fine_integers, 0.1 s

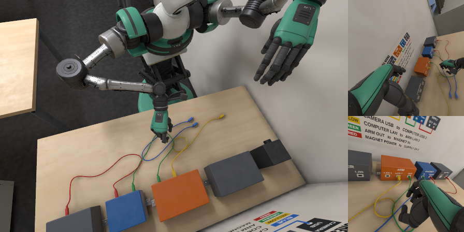R 543 -251 833, 32 17 -93, 71 -70 11, 12, tips 18 27 106, 17 66 108, 7 43 74, -10 40 66, -21 39 59. L 594 -11 1220, 4 -7 -100, -61 79 -8, 96, tips 15 12 123, 21 -106 124, 4 -106 125, -13 -107 122, -28 -104 102. Base. Camera 740 -381 1516, -36 26 -90, 49 87 6
54344,-25081,83266,-28088,-12061,-5695,1233,1773,2745,10619,1731,6633,10770,663,4323,7426,-979,4000,6590,-2146,3927,5930,59447,-1117,121979,-10167,29525,-1239,9600,1505,1200,12308,2110,-10567,12423,400,-10621,12530,-1254,-10689,12155,-2815,-10437,10222,0,0,0

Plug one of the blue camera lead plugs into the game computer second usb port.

52602,-22097,82399,-25957,-15756,-5704,1244,1777,2739,10621,1713,6666,10772,663,4352,7388,-983,3992,6591,-2122,3933,5895,59475,-1106,121960,-10171,29521,-1238,9600,1505,1200,12308,2110,-10567,12423,400,-10620,12530,-1254,-10690,12154,-2815,-10437,10222,18,-6,2
